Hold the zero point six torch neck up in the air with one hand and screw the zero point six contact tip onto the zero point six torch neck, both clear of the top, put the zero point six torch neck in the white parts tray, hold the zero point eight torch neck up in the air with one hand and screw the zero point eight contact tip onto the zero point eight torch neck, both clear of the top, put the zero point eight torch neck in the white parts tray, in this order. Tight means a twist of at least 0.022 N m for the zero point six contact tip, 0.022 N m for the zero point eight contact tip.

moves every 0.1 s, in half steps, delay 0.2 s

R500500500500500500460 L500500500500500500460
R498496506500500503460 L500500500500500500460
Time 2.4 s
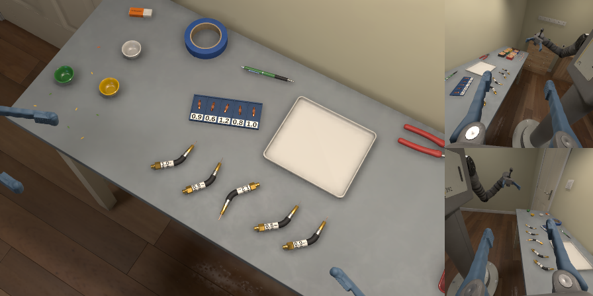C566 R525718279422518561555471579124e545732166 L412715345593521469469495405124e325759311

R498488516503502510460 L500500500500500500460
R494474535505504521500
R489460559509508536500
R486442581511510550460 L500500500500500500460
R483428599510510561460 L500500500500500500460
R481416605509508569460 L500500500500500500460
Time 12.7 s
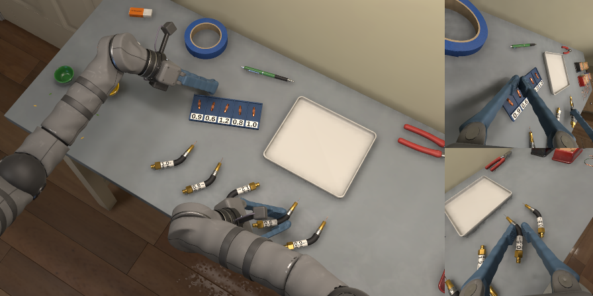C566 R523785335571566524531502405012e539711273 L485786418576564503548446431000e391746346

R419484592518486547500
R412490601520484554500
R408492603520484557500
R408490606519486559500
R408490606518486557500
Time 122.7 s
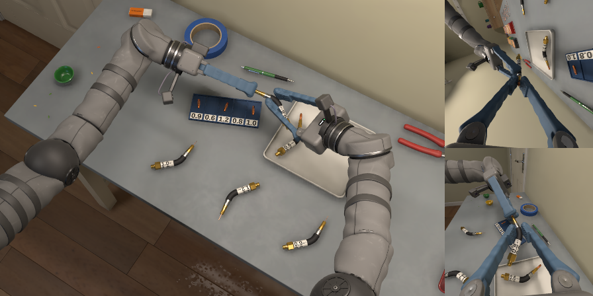C566 R518758395435535567565482573013e536704277 L508757399591524466501581559004e411733347

L500500500626532453500
L502500501627532451500
L500502500627532451500
L500500500628534452500
L500500500628534452500
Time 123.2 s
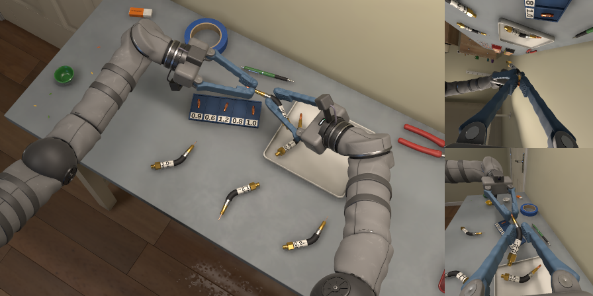C566 R518758395435535567565482573013e536704277 L508757399591524466536494593004e410733348

L500500500627534451500
L502500501627532451500e498502499
L502500501627532451500e500504497
L500500500627532451500
L500500500627532451500
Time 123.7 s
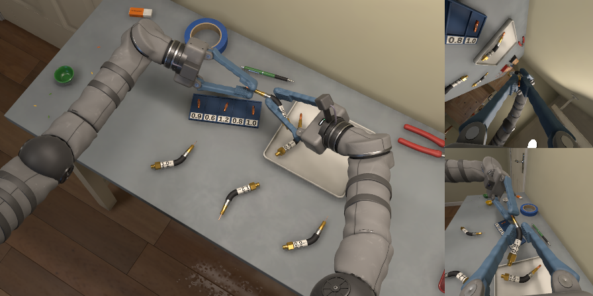C566 R518758395435535567565482573013e536704277 L508757399591524466536413534004e408732349

L500500500626534453500
L500500500626534453500
L500500500627534451500
L500500500627532451500
L500500500627532451500
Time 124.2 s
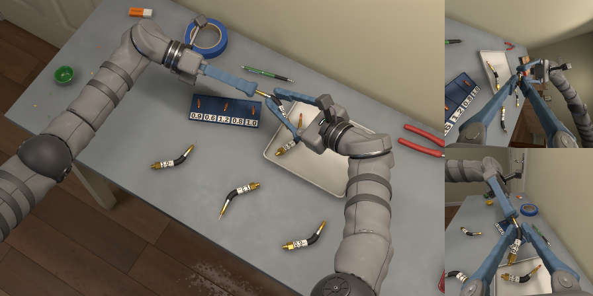C566 R518758395435535567565482573013e536704277 L508757399591524466499419441004e407732349

L500500500627534451500e503500500
L500500500627534451500
L502500501626534453500
L500500500626534453500
L500500500619532455500
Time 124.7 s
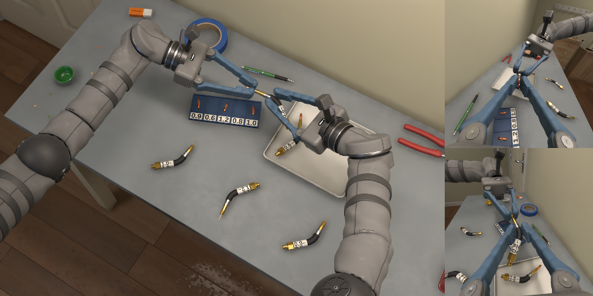C566 R518758395435535567565482573013e536704277 L508757399591524466464507407004e407732350

L500500500585522468500
hold
L500500500515504493500
hold
hold
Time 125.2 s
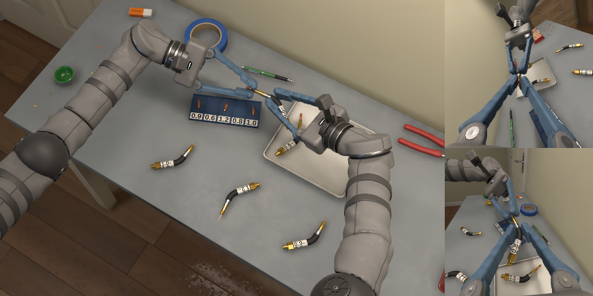C566 R518758395435535567565482573013e536704277 L508757399591524466459569440004e406732350

hold
L500500500500500500510
L500500500500500500507
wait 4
L500500500496498502500
L500500500480494508500
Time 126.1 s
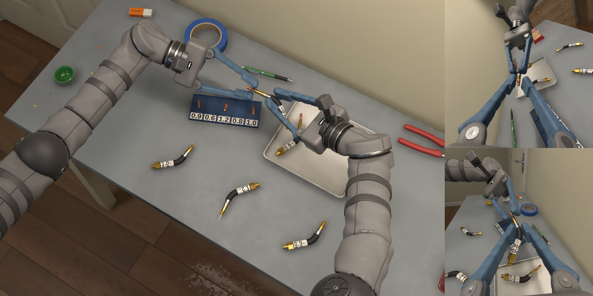C566 R518758395435535567565482573013e536704277 L508757399591524466459570441013e406731350

L500500500458488517500
L500500500426480528500
L500500500399474538500
L500500500381470545500e508502496
L500500500374468547500e509504494
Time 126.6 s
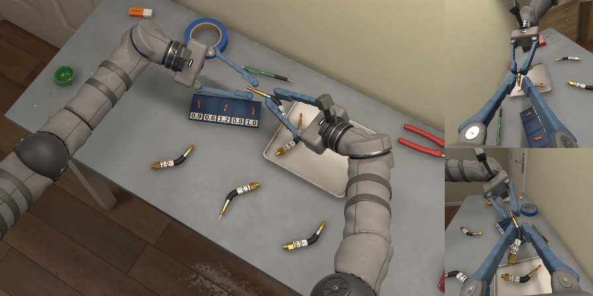C566 R518758395435535567565482573013e536704277 L508757399591524466459544420013e406732350

L500500500373466549500
L500500500373466549500
L500500500373466549500
L500500500374466547500
L500500500374466547500
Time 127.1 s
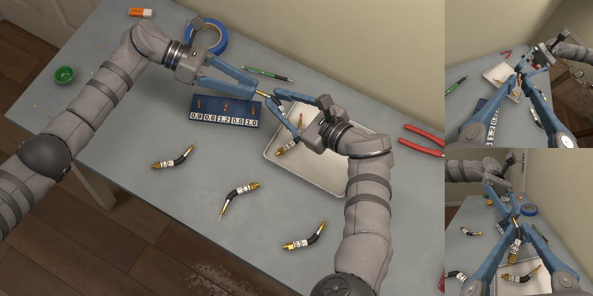C566 R518758395435535567565482573013e536704277 L508757399591524466482449416013e407732349

L500500500374466547500
L501500498372466548500e511500495
L501500498372466548500e512500494
L500500500372466548500
L500500500373468549500
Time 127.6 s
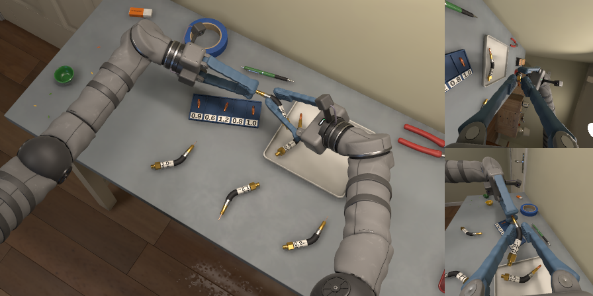C566 R518758395435535567565482573013e536704277 L508757399591524466524403495013e407733349

L500500500373468549500
L502500501373468549500
L500500500373466549500
L500500500373466549500e507504493
L500500500373466549500e510504493
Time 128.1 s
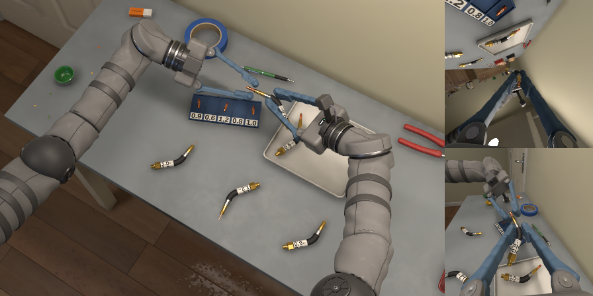C566 R518758395435535567565482573013e536704277 L508757399591524466542455579013e409732349

L500500500373466549500
L500500500374466547500
L501500498374468547500
L501500498373468546500
L500498500372466548500
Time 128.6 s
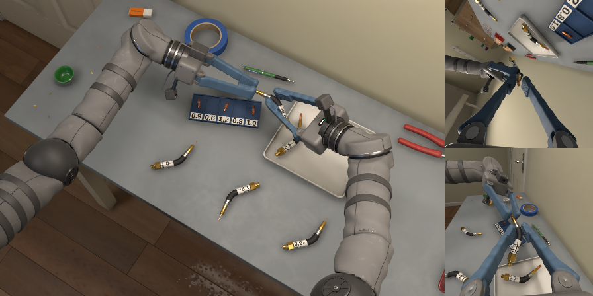C566 R518758395435535567565482573013e536704277 L508757399591524466517552584013e410733347

L498500499373466549500
L500500500380468546500e509502494
L500500500415478532500e511496495
hold
hold
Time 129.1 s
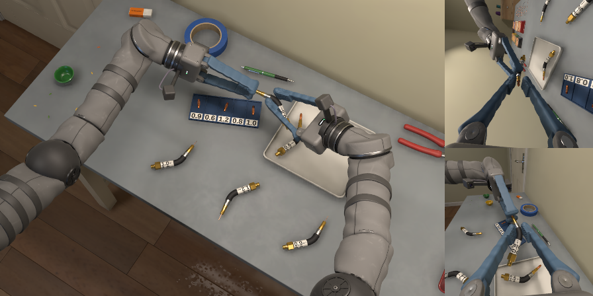C566 R518758395435535567565482573013e536704277 L508757399591524466476597506013e411733347

hold
L500500500500500500500
L500500500500500500487
hold
L500502500503502500500
L500502500519506494500
L500502500541512485500
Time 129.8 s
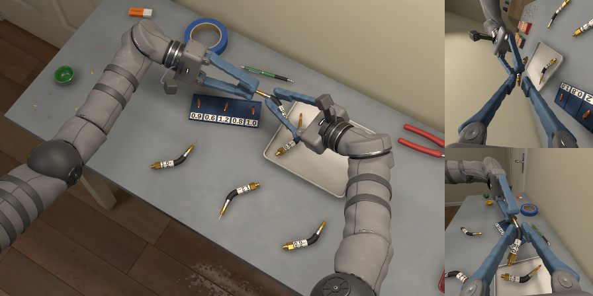C566 R518758395435535567565482573013e536704277 L509757399591524466473596494009e413733347

L500500500574520472500
L499500502603526461500
L499500502619530455500
L499500502624532452500
L500500500626534453500
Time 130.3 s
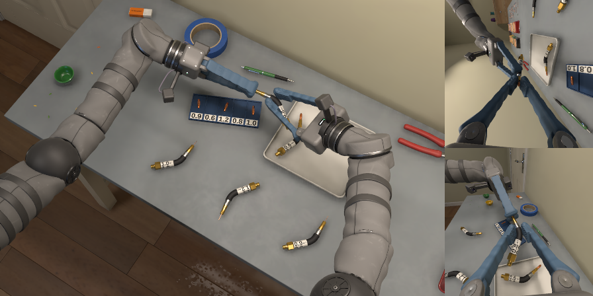C566 R518758395435535567565482573013e536704277 L509757399591524466492591542004e412732347

L500500500627534451500
L500500500627534451500e497502500
L500500500627532451500e498504499
L500500500627532451500e498504499
L500500500627532451500
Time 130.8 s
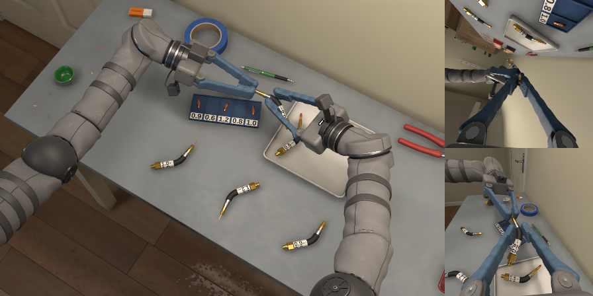C566 R518758395435535567565482573013e536704277 L509757399591524465532515594004e410732348

L499500502627534451500
L499500502627534451500
L499500502627534451500
L500500500627532451500
L500500500627532451500
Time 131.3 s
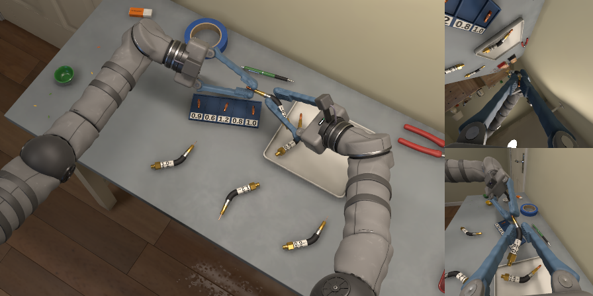C566 R518758395435535567565482573013e536704277 L509757399591524465540424552004e409732349

L500500500627532451500
L500500500627534451500e500498500
L500500500627534451500e503498500
L500500500627534451500
L500500500627534451500
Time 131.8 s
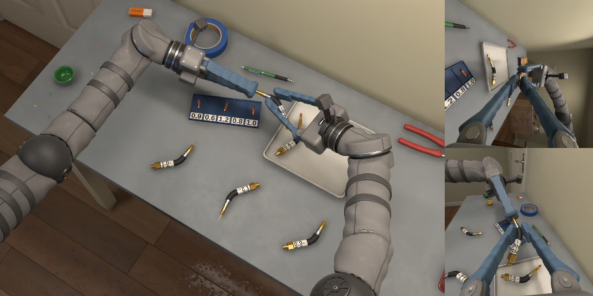C566 R518758395435535567565482573013e536704277 L509757399591524466508410458004e407732349

L499500502627534451500
L499500502627534451500
L500500500627534451500
L500500500627534451500
L500498500627534451500
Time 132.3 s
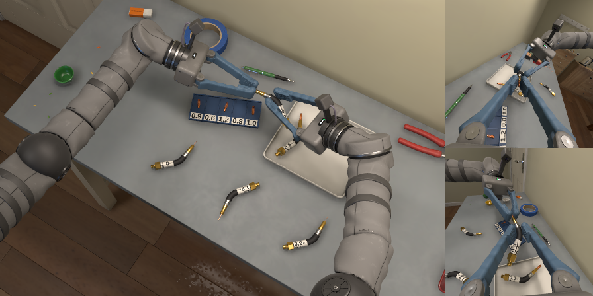C566 R518758395435535567566482573013e536704277 L509757399591524466468486406004e407731350

L500498500619532455500
L500500500585522468500
hold
hold
hold
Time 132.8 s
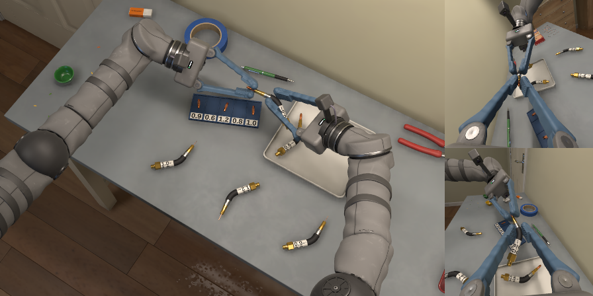C566 R518758395435535567566482573013e536704277 L509757399591524466459567438004e406731351

hold
L500500500500500500510
L500500500500500500507
hold
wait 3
L500498500497500500500
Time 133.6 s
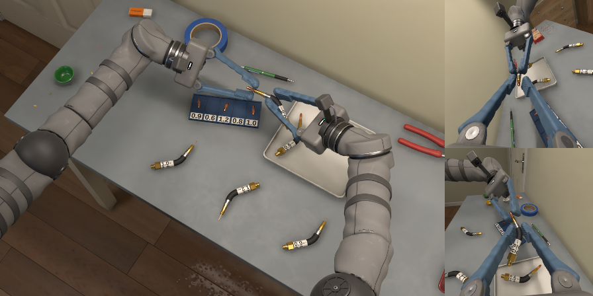C566 R518758395435535567565482573013e536704277 L509757399591524466459569440013e406731351

L500498500481494506500e505504496
L500500500459488515500e506504495
L500502500427480529500e505506494
L500500500400474539500
L500500500383470546500
L500500500376468548500
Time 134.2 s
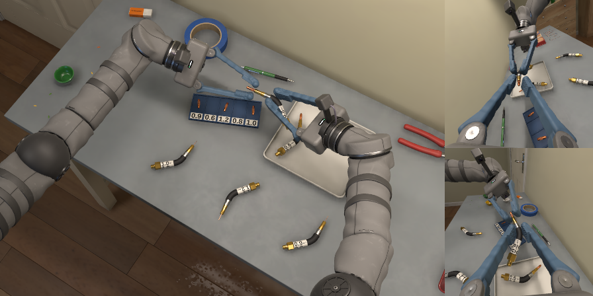C566 R518758395435535567565482573013e536704277 L509757399591524466458552425013e407731350

L500500500374466547500
L500500500374466547500
L500500500374466547500
L500500500376466548500e506504495
L500500500376468548500e507506493
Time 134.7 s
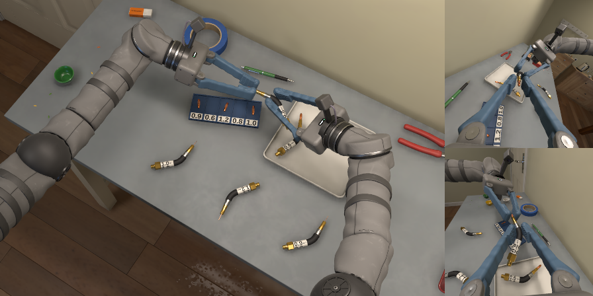C566 R518758395435535567565482573013e536704277 L509757399591524466478458412013e407732350

L500500500376468548500
L500502500374466547500
L500500500374466547500
L500500500374466547500
L500500500374468547500
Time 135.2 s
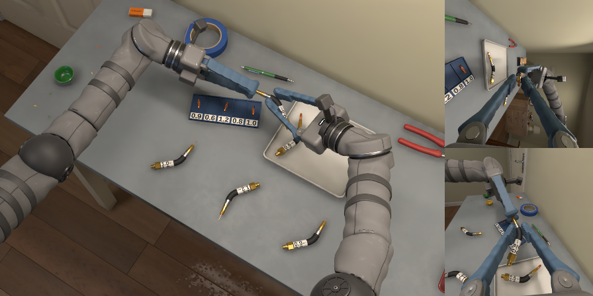C566 R518758395435535567565482573013e536704277 L509757399591524466519403483013e408732349

L500500500376468548500
L501500498376468548500e511500495
L500500500376468548500
L501500498374466547500
L500500500373466549500
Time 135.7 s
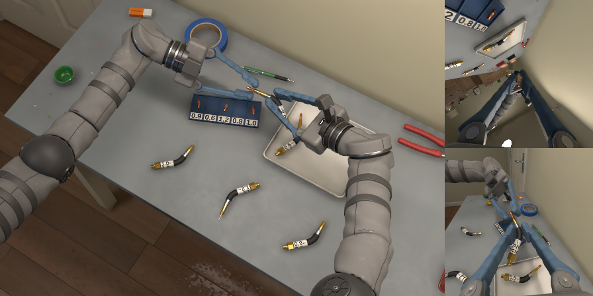C566 R518758395435535567565482573013e536704277 L509757399591524466542443571013e409732349

L500500500381468545500
L500500500417478533500
hold
L500500500486498505500
hold
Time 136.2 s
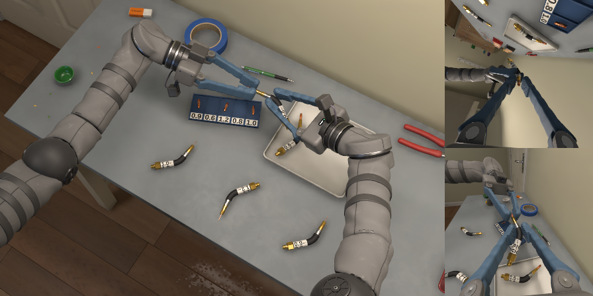C566 R518758395435535567565482573013e536704277 L509757399591524466525532591013e410733348

hold
hold
L500500500500500500487
L500500500503500500500
L497500500519506494500
L497500500541512485500
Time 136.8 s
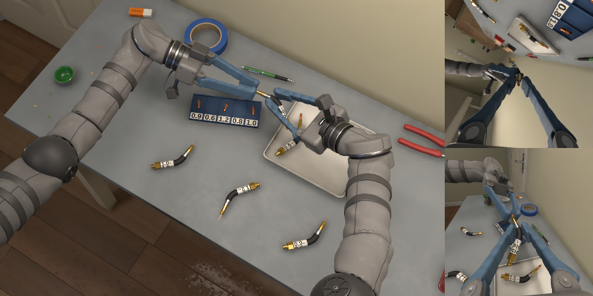C566 R518758395435535567565482573013e536704277 L509757399591524465524538589013e410732348

L499500502573520471500
L500500500599526463500
L500500500616530456500e498506499
L500500500620532454500e498506499
L500500500621532452500e498502499
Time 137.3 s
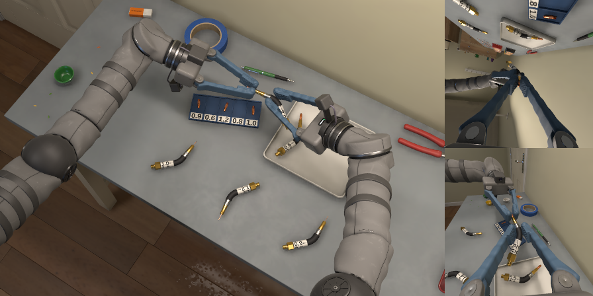C566 R518758395435535567565482573013e536704277 L509757399591524465536500593004e410731349

L500500500621532452500e496502502
L500500500623532453500e494502501
L500500500623532453500e494500501
L500500500623532453500e496500502
L500500500621532452500
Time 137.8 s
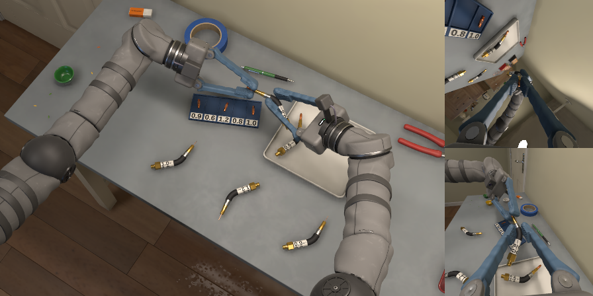C566 R518758395435535567565482573013e536704277 L509757399591524466538418543004e409732349

L500500500623532453500
L500500500623532453500
L500500500623532453500
L500502500621534452500
L500500500623534453500
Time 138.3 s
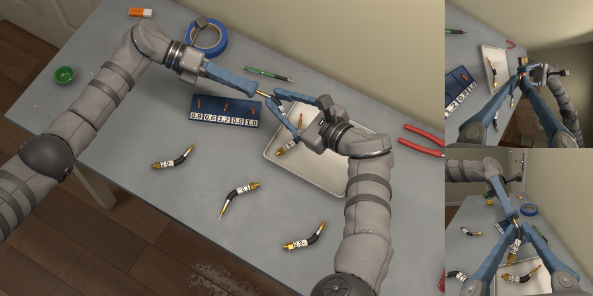C566 R518758395435535567565482573013e536704277 L509757399591524466505413451004e408732349

L500500500623532453500
L500500500623532453500
L500500500621532452500e501500498
L500500500623532453500e503498500
L500500500616530456500e503500500
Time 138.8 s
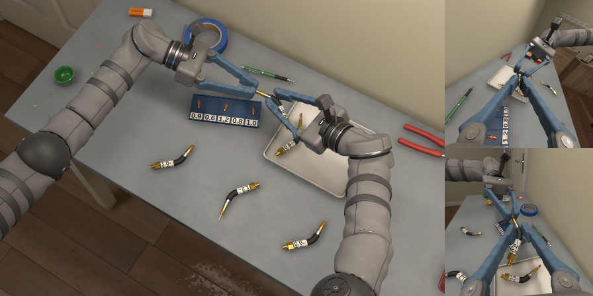C566 R518758395435535567565482573013e536704277 L509757399591524466467490406004e407731350

L500500500581522470500
L500500500542512483500
L501500498514504495500
hold
hold
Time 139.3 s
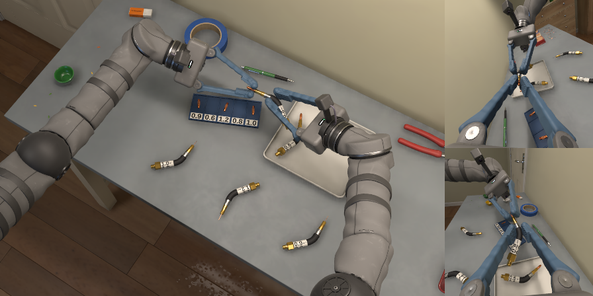C566 R518758395435535567565482573013e536704277 L509757399591524466458561433005e407731350

L500500500
hold
L500500500500500500514
hold
hold
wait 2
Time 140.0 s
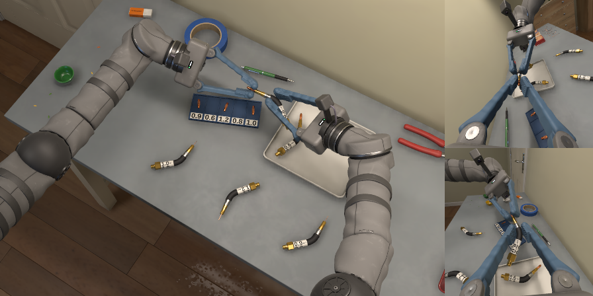C566 R518758395435535567565482573013e536704277 L509757399591524466458562434005e407731350

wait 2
L497498500
L496498502
L488496503
L480494508
L470492510
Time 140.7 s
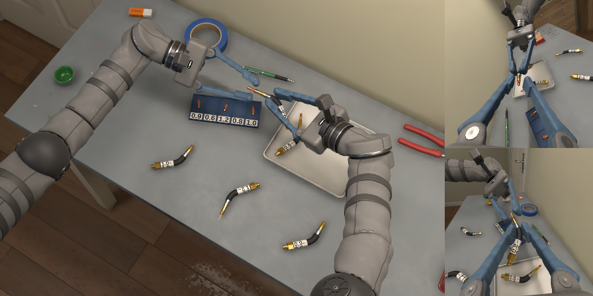C566 R518758395435535567565482573013e536704277 L508757399591524466458562434020e407731350

L465492514
L469492512
L476494510
L486496505
hold
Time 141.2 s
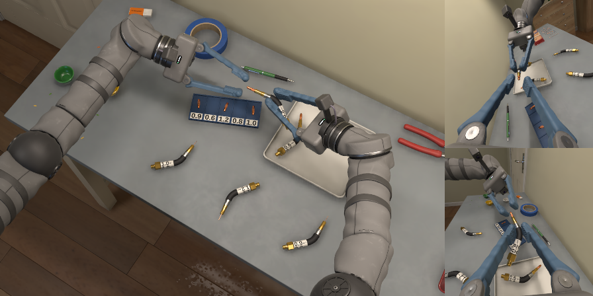C566 R518758395435535567565482573013e536704277 L502755401591524466458562434020e402732351

hold
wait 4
R508506496498502499500
R520512490494504498500
R539526477487508498500
R557538465478514496500 L500500500499500502500
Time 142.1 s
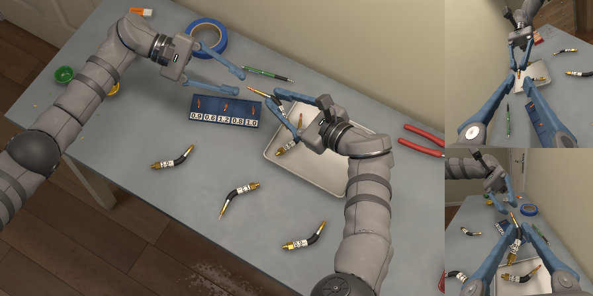C566 R518758395435535567566482573013e536704277 L501755402591524466458562434020e401733352

R576550454471518496500 L497500500490498503500
R588556443469522495500 L496498499480494508500
R593558437466524495500e544486453 L492498501457488515500
R594556432468526496500 L487498501435484525500
R590556434469526495500 L483496503414478534500
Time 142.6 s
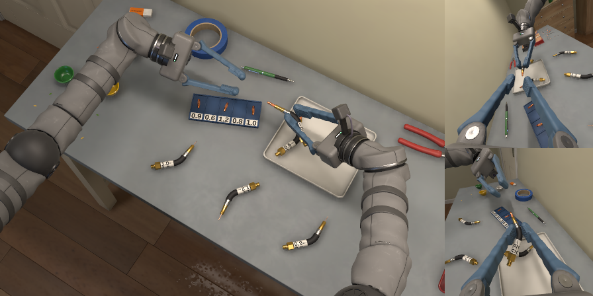C566 R531767387443547567573491568013e543701272 L501755402591524465458558430020e401733352

R581554440474524496500 L479498502400474539500
R563552454478520496500e518502476 L479496502393472541500e487518493
R546550471485514497500e508520486 L477498501391470542500
R528550488491508499500e497536498 L480496500391472542500
R516546499 L480496500391472542500
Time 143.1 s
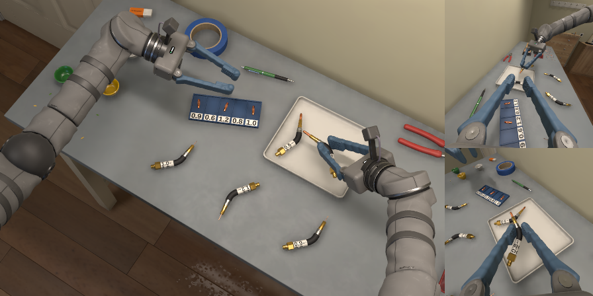C566 R550779374457563565584502554013e550699263 L497754402591524466466496406020e398735351

R506538505 L480496500391472542500
R502530504 L480496500391470542500
R500520503 L482494501399472540500
R500514503 L482496501410476536500
R499510502 L486496502432482525500e500506497
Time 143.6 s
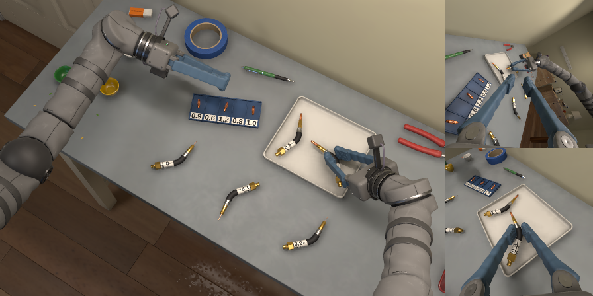C566 R553788373459565563586504551013e548707264 L493753402591524466498421439020e396738350

L490500500454488516500
R500502500 L496500499476494510500
L498500499489498505500
hold
hold
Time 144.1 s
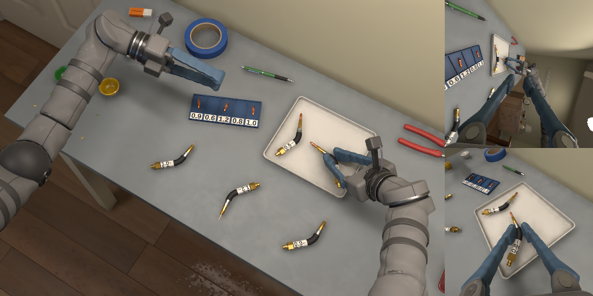C566 R553790373459565564586504551013e547709265 L490753402591524466520403484020e395740349

R500500500500500500513
hold
hold
hold
hold
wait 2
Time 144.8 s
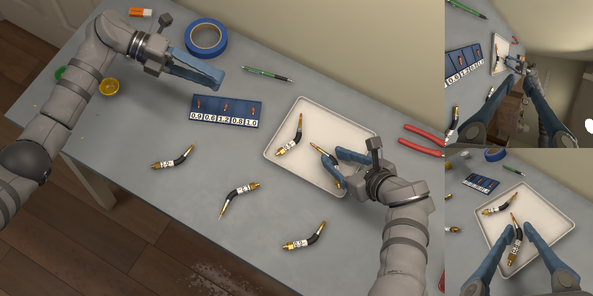C566 R553790373459565564586504551026e547709265 L490753402591524466520403485020e395739350

R500498500
R500496500
hold
R501494498
R502484497
R505472494
R507452487
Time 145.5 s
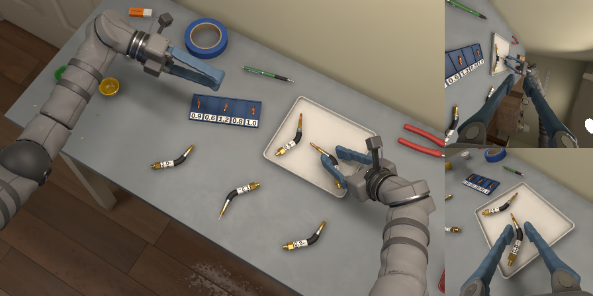C566 R553790373459565564586504551026e547709265 L490753402591524466520403485020e395739350

R511436481
R516418475
R520410470500500500500
R521404468
R519404467
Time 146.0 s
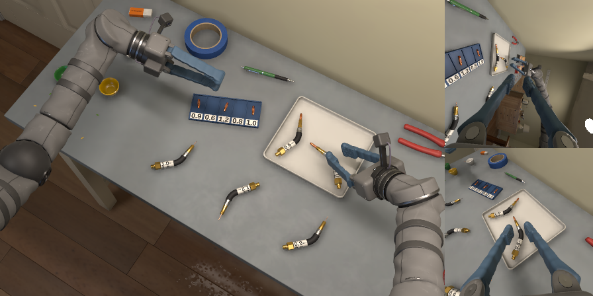C566 R555779370460565564586503551026e553699259 L490753402591524466520403485020e395739350

R517410470
R514422473
R511442481
R509460487
R505478494
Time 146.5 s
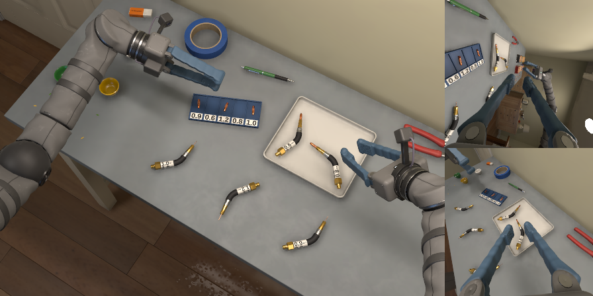C566 R559759363460565564586503551026e558685249 L490753402591524466520403485020e395739350

hold
hold
R500500500
hold
hold
